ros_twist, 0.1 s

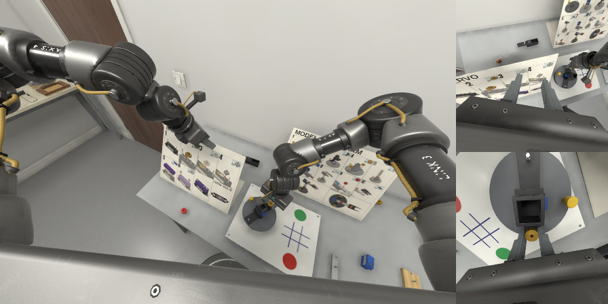R 391 -153 87, 1 -1 -100, 67 74 0, 25. L 479 106 354, 33 -38 -86, -76 -65 0, 40. Base. Head 5 50. Camera 127 7 727, 64 6 -77, 9 -100 0

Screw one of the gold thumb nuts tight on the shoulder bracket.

right_twist: {linear: {x: 0.000, y: 0.000, z: 0.000}, angular: {x: 0.04, y: -0.04, z: -2.19}}
right_gripper: {position: 0.000}
left_twist: {linear: {x: 0.000, y: 0.000, z: 0.000}, angular: {x: 0.00, y: 0.00, z: 0.00}}
left_gripper: {position: 0.040}
cmd_vel: {linear: {x: 0.000, y: 0.000}, angular: {z: 0.00}}
head: {pan: 0.00, tilt: 0.00}
